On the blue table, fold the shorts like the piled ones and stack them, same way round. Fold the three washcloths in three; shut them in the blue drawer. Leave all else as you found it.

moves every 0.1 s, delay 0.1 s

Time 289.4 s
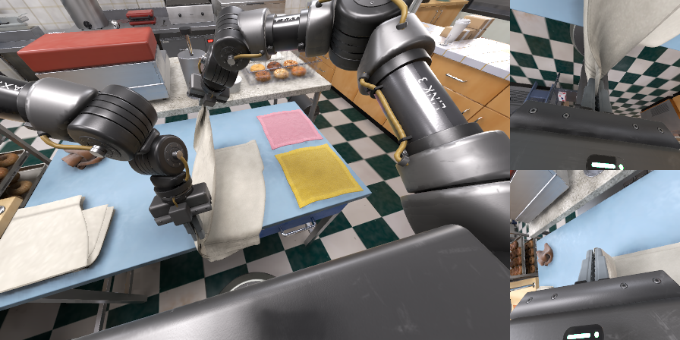C552 R458583390451572549587541527003e549518340 L470606283515591461595497530003e400518300 E486552

R521513505498499502500 L516503503496500504500
R521515505498499502500e523508505 L517504503497500504500
R522517506497499502500 L518507503497500505500
R522517505497499502500 L519509503497500505500e530503511
R521518505497499502500 L519511504497500505500
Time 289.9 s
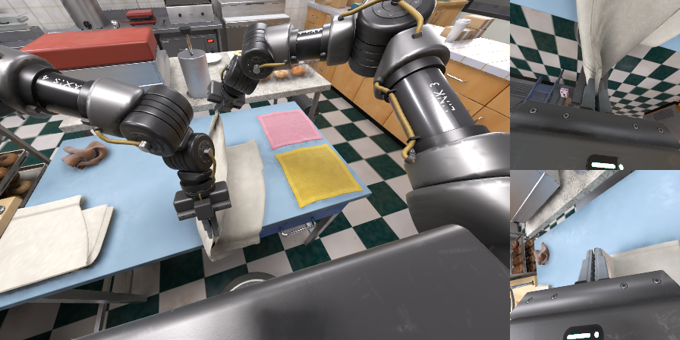C552 R467590393448572546586544527003e560522343 L478608284509589456595505530003e414519306 E486552

R520520505498499502500 L518511504497500504500
R519520505498499502500 L517512503497500504500
R518520504498499502500 L515512503497500504500
R518520504497499502500 L514512503497500505500
R517521504497499502500 L512512502498500504500
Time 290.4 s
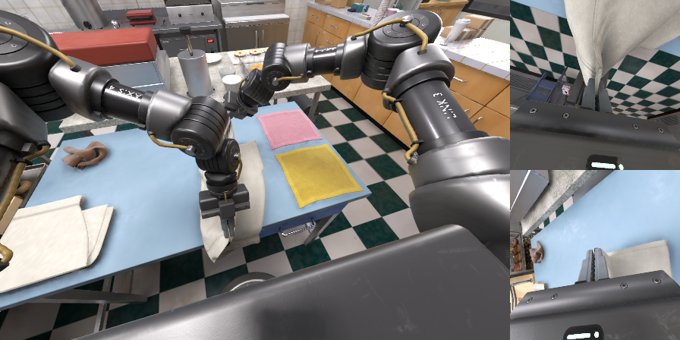C552 R476599395445572542584548527003e570530345 L486614286503588452595513529003e427524310 E486552

R517521504497499502500 L511513501498500504500
R515522503498499502500 L509513501499499504500
R515523503498499502500 L509514500499500504500
R514523503498499502500 L508514500499500504500
R514523503497499503500 L508515501499500504500
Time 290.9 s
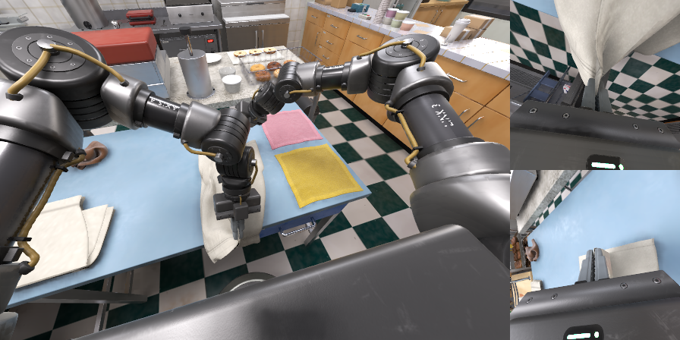C552 R484611397442573538582551526003e577539345 L491621287497586450594520529003e438529312 E486552

R513523503 L508515501499500504500
R513524503498499502500e508514500 L508515500499500504500
R512523503498499502500 L508515500499500504500
R512523502497499502500 L507515500499500504500
R512523502497499502500 L508515500499500504500
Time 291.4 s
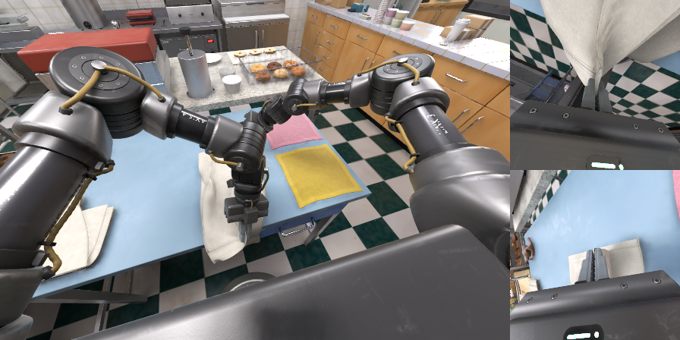C552 R491623398439572533579556525003e582546345 L495629287491585448592527529003e447535313 E486552

R511523502497499502500 L508514501499500503500
R510522502498498502500 L509514501499500503500
R509522502498498502500 L509514501499500503500
R510523502497499502500 L509514501499500504500
R510521502497499502500 L508513500499500503500e516516498
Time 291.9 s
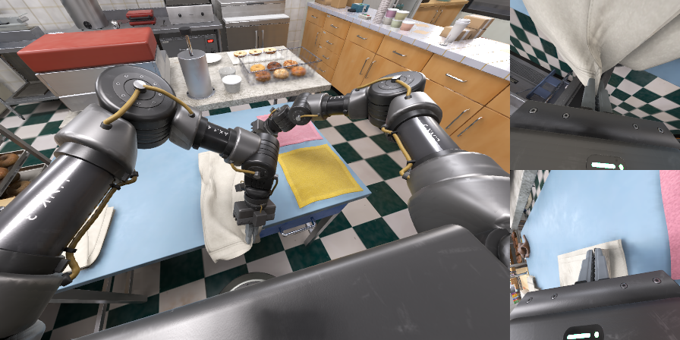C552 R495633399436571529577559525003e584555345 L499635288487583446590533528003e457540312 E486552

R507514501 L506509500e509514499
L502504500e501510500
Le500501500
L499500499
hold
